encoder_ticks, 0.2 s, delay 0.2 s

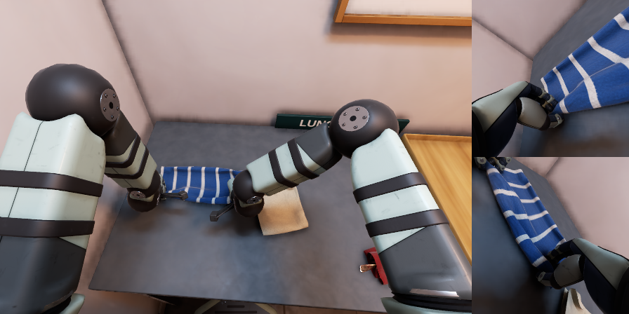R joints 104 0 48 109 48 38 3, 450 5 13, 3 1 -100, 98 21 3, 20, tips 13 22 105, 17 55 105, 3 55 105, -11 48 102. L joints 119 -3 2 120 17 37 29, 468 234 14, 4 0 -100, -94 -33 -4, 16, tips 12 -24 105, 18 -53 106, 3 -52 105, -10 -52 102. Torso joints 776. Base. Head 0 53. Camera 126 0 653, 61 0 -79, 0 -100 0
3228,2048,2599,3292,2597,2482,2084,20,13,22,105,17,55,105,3,55,105,-11,48,102,3404,2008,2070,3419,2246,2470,2382,16,12,-24,105,18,-53,106,3,-52,105,-10,-52,102,776,0,0,2048,2047,2646

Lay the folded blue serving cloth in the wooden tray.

3225,2049,2596,3286,2591,2473,2076,0,12,31,105,17,46,106,3,48,105,-11,39,102,3399,2012,2068,3412,2239,2460,2373,0,12,-33,104,18,-50,105,3,-46,105,-10,-45,102,775,0,0,2048,2047,2646
